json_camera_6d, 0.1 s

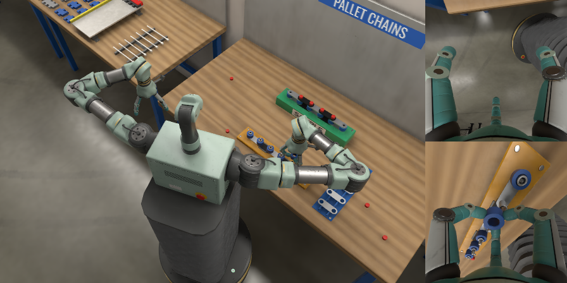R 368 71 1613, 5 55 83, -71 60 -36, 28, tips 0 -26 132, 17 11 132, -17 9 132. L -295 -178 1688, 4 56 83, 94 27 -23, 142, tips 0 82 147, 71 -41 147, -71 -41 147. Base. Camera 2294, -4 -56 -83
{"right": {"position": [0.368, 0.071, 1.613], "rotation": [0.701, 0.576, -0.421, -0.712, 0.603, -0.361], "gripper": 0.028, "thumb": [0.000, -0.026, 0.132], "index": [0.017, 0.011, 0.132], "middle": [-0.017, 0.009, 0.132]}, "left": {"position": [-0.295, -0.178, 1.688], "rotation": [0.350, -0.782, 0.516, 0.936, 0.268, -0.227], "gripper": 0.142, "thumb": [0.000, 0.082, 0.147], "index": [0.071, -0.041, 0.147], "middle": [-0.071, -0.041, 0.147]}, "base": [0.000, 0.000, 0.000]}

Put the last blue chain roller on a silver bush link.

{"right": {"position": [0.363, 0.085, 1.606], "rotation": [0.710, 0.568, -0.416, -0.703, 0.607, -0.372], "gripper": 0.013, "thumb": [0.000, -0.011, 0.124], "index": [-0.002, -0.001, 0.117], "middle": [0.004, -0.002, 0.116]}, "left": {"position": [-0.295, -0.178, 1.688], "rotation": [0.350, -0.782, 0.516, 0.936, 0.269, -0.227], "gripper": 0.142, "thumb": [0.000, 0.082, 0.147], "index": [0.071, -0.041, 0.147], "middle": [-0.071, -0.041, 0.147]}, "base": [0.000, 0.000, 0.000]}
